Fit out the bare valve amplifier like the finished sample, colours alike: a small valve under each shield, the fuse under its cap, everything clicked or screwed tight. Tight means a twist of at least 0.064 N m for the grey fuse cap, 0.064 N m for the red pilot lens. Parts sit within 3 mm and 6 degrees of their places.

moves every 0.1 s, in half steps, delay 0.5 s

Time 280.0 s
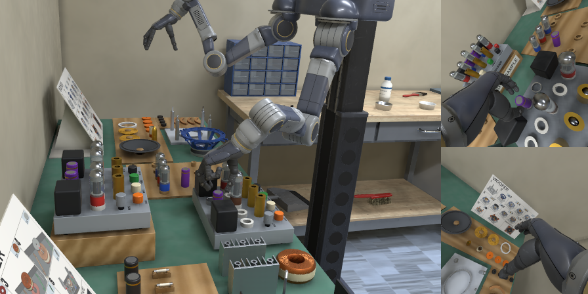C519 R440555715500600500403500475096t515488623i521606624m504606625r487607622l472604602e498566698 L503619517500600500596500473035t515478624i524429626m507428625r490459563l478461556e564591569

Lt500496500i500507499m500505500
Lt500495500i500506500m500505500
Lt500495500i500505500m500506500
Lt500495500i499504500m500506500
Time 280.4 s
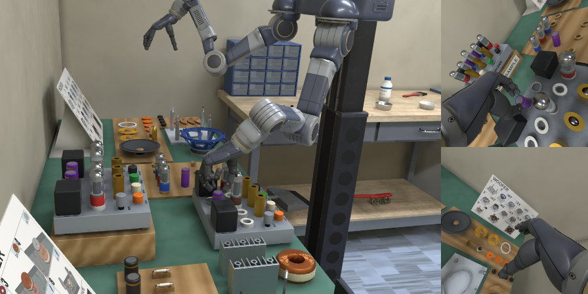C519 R440555715500600500403500475096t515488623i521606624m504606625r487607622l472604602e498566698 L503619517500600500596500473020t515471624i524438626m507435625r490460566l478461559e564591569

Lt500495500m500506500
Lt500495500m500506500
Lt500495500
L501506501t500497499i500502499m499502499
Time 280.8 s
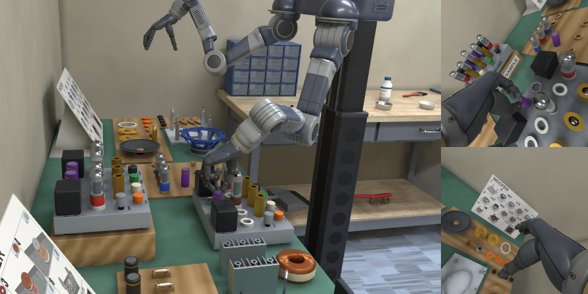C519 R440555715500600500403500475096t515488623i521606624m504606625r487607622l472604602e498566698 L503619517500600500596500473008t515466625i524446626m507441626r490460566l478461559e564591569

L503516503t501491497i499505498m499505498r500500498l501500499
L503522503t501485494i498508497m499507496r500500497l501500497
L504530504501500499500t502479491i497510496m499510495
L503538506m499509495r500500497l501500497
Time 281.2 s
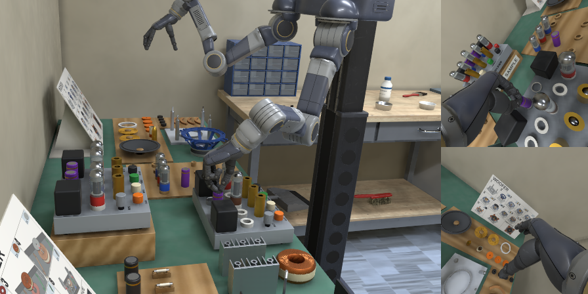C519 R440555715500600500403500475096t515488623i521606624m504606625r487607622l472604602e498566698 L503619517500600500596500473000t515461625i523449626m507448626r490460566l478461559e564591569

L501544504r500500497l501500498
L501546504l500500498
L501542504r500500497l500500498
L500526503l500500498
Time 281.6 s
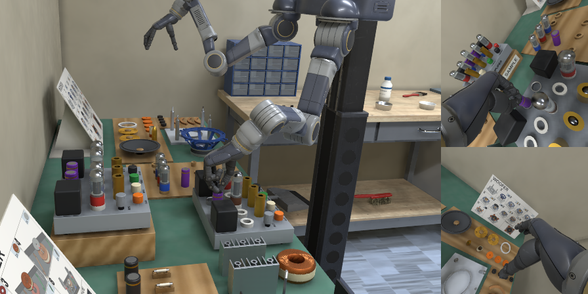C519 R441555716500600500403500475096t515488623i521606624m504606625r487607622l472604602e498566698 L504620517499600499596500473000t515458624i523451625m506451625r490460564l479461558e565591569

L499508501m500507496
L500490500t502488495i499503498m500502498r499500500l500500501
L500478500t501502499i501492500m501491500r500500502
L504476502t500513501i502483502m501485501r500499505l500500504
